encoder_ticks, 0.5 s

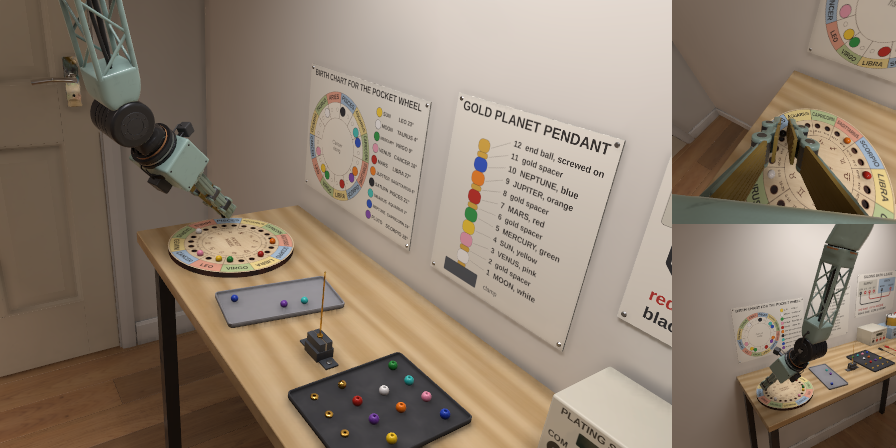R joints -40 52 112 -153 30 -10, 804 541 62, 66 25 -71, 35 -94 0, 12. Torso joints 153. Base. Camera 346 -568 564, 52 75 -41, 84 -54 8
1596,2645,3318,310,2393,1931,12,153,0,0,2048

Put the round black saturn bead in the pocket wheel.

1596,2660,3315,303,2404,1940,9,153,0,0,2048
